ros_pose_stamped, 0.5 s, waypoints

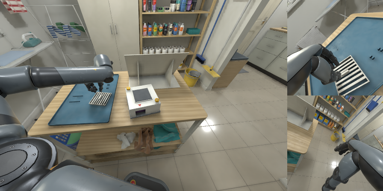R 380 -418 372, 1 0 -100, 100 1 1, 96, tips 17 -13 122, 29 106 123, 6 107 125, -18 107 121. L 502 424 96, 1 0 -100, 14 -99 0, 17, tips 17 -30 123, 25 -64 125, 6 -64 124, -13 -40 67. Base. Head 15 45. Camera 129 20 511, 68 18 -71, 25 -97 0
right_pose: {position: {x: 0.3803, y: -0.4184, z: 0.3716}, orientation: {x: 0.705, y: 0.709, z: 0.003, w: 0.003}}
right_gripper: {position: 0.0960}
right_thumb: {thumb_x: 0.0169, thumb_y: -0.0127, thumb_z: 0.1219}
right_index: {index_x: 0.0291, index_y: 0.1060, index_z: 0.1235}
right_middle: {middle_x: 0.0056, middle_y: 0.1070, middle_z: 0.1246}
right_ring: {ring_x: -0.0180, ring_y: 0.1068, ring_z: 0.1211}
left_pose: {position: {x: 0.5024, y: 0.4242, z: 0.0959}, orientation: {x: 0.998, y: 0.068, z: 0.003, w: 0.000}}
left_gripper: {position: 0.0170}
left_thumb: {thumb_x: 0.0168, thumb_y: -0.0302, thumb_z: 0.1231}
left_index: {index_x: 0.0250, index_y: -0.0638, index_z: 0.1245}
left_middle: {middle_x: 0.0056, middle_y: -0.0637, middle_z: 0.1242}
left_ring: {ring_x: -0.0131, ring_y: -0.0402, ring_z: 0.0666}
base: {forward: 0.0000, left: 0.0000, turn_left: 0.000}
head: {pan: 0.254, tilt: 0.790}

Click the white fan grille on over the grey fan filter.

right_pose: {position: {x: 0.3805, y: -0.4185, z: 0.3715}, orientation: {x: 0.705, y: 0.709, z: 0.003, w: 0.003}}
right_thumb: {thumb_x: 0.0168, thumb_y: -0.0127, thumb_z: 0.1219}
right_index: {index_x: 0.0291, index_y: 0.1059, index_z: 0.1235}
left_pose: {position: {x: 0.5044, y: 0.4294, z: 0.0339}, orientation: {x: 0.998, y: 0.068, z: 0.004, w: 0.001}}
left_gripper: {position: 0.0172}
left_thumb: {thumb_x: 0.0169, thumb_y: -0.0296, thumb_z: 0.1232}
left_index: {index_x: 0.0249, index_y: -0.0639, index_z: 0.1245}
left_middle: {middle_x: 0.0056, middle_y: -0.0641, middle_z: 0.1241}
left_ring: {ring_x: -0.0131, ring_y: -0.0405, ring_z: 0.0666}
base: {forward: 0.0000, left: -0.0001, turn_left: 0.000}
